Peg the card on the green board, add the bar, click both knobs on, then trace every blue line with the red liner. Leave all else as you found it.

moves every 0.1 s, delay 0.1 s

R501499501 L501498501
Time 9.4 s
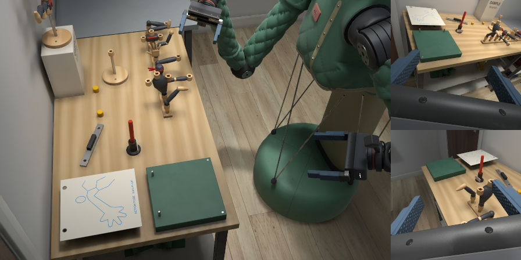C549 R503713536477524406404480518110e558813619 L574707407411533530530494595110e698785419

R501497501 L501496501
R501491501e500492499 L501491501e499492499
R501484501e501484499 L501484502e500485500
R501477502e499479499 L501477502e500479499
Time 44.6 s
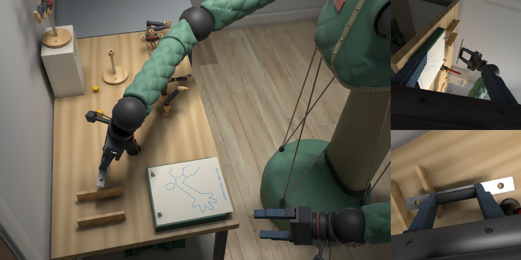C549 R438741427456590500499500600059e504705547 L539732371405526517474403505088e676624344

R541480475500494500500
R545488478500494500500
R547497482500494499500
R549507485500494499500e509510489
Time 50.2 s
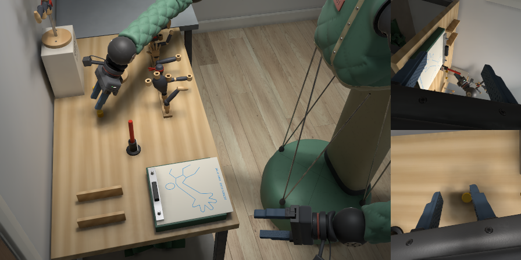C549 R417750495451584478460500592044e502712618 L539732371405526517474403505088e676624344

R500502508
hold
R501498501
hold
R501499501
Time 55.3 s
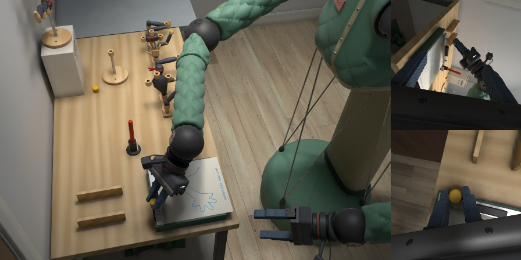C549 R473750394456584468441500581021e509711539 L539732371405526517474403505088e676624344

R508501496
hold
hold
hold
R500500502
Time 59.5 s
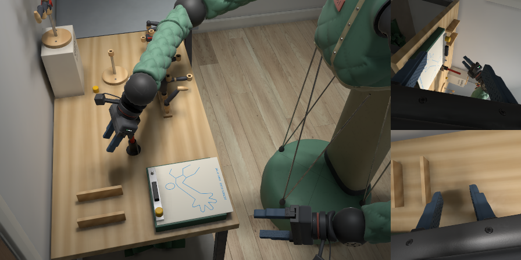C549 R433737445448584484471500596043e498707574 L539732371405526517474403505088e676624344

R476498550500508500500
R477499552500508500500
R478501553500508500500
R479503554500508500500
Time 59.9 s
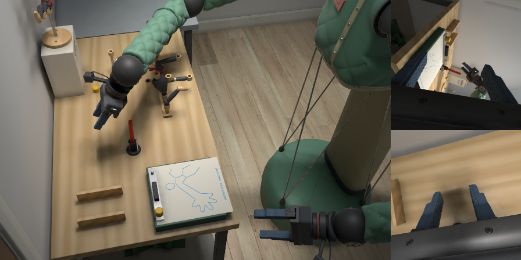C549 R423737467447584490483501599043e497707590 L539732371405526517474403505088e676624344

R482505553500508500500
R484506554500509500500
R485508554500509500500
R486510555500508500500
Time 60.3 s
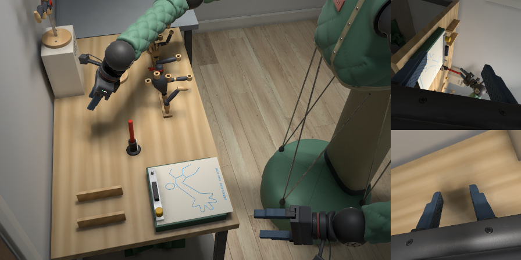C549 R415740490446584497496501600043e498709605 L539732371405526517474403505088e676624344

R489511554500508500500
R490512555500508500500
R491514555501508500500
R493514551501508500500
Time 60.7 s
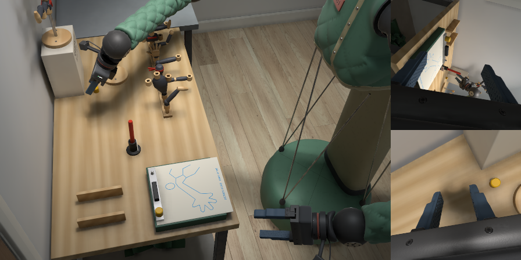C549 R410746513446584504507500600043e502711621 L539732371405526517474403505088e676624344

R495513546500507500500
R497510535500506500500
R499507524500504500500
R499503514500502500500
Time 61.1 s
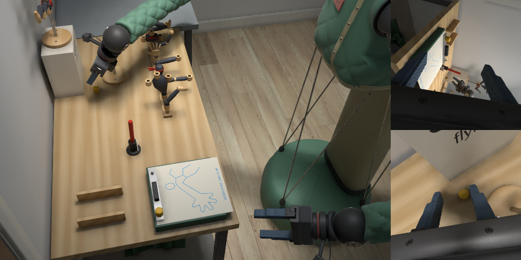C549 R408751528447584508516500599043e505713630 L539732371405526517474403505088e676624344

R500500507
hold
hold
hold
R500504500
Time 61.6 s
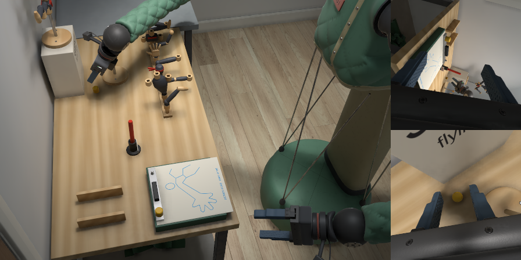C549 R408752530447584509517500599043e506713631 L539732371405526517474403505088e676624344

R500511499500500500497
R501519499
R501524499
R501525500
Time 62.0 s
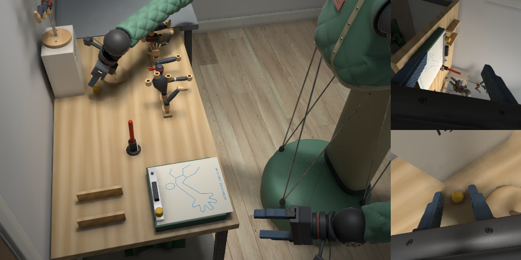C549 R408760529447585509517500599040e507716630 L539732371405526517474403505088e676624344

R500520500
R500513501
R501507501
hold
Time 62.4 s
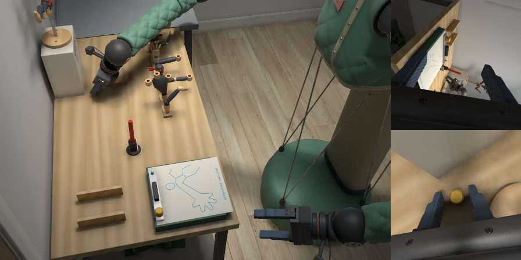C549 R408766529447584509517500599040e508719629 L539732371405526517474403505088e676624344

R501500501
R501499501500500500460
R501499501
hold
hold
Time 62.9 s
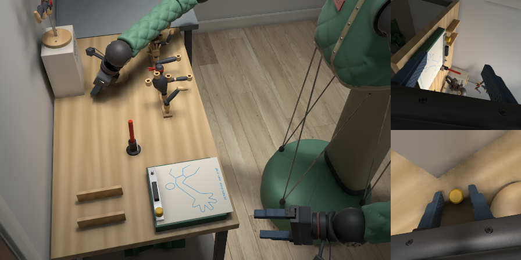C549 R408767529447585509517500599024e508719629 L539732371405526517474403505088e676624344

hold
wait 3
R501493500
R501488497
R502482488
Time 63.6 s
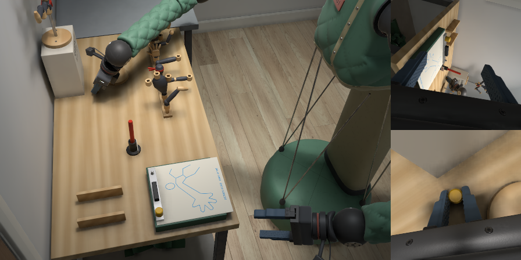C549 R408765528447584509517500599021e507718629 L539732371405526517474403505088e676624344

R503479479
R505477468
R507477460
R510477453500499500500
